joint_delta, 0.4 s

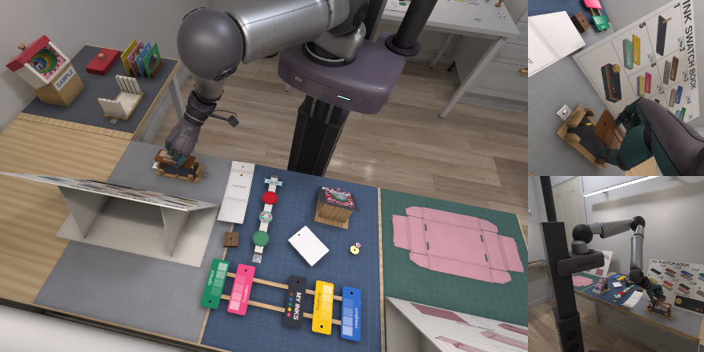R joints 16 83 -38 115 -33 -75 -6, 369 -295 934, 17 -43 -89, 95 32 2, 26, tips 17 18 125, 14 75 126, 6 45 63, -10 43 56, -22 42 50. Torso joints 927. Base. Camera 712 165 1644, -50 -24 -83, -49 87 4

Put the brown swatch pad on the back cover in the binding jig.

R506526515481511499491485t499510498i501490499m500500500r500500500l500500500 B500500500
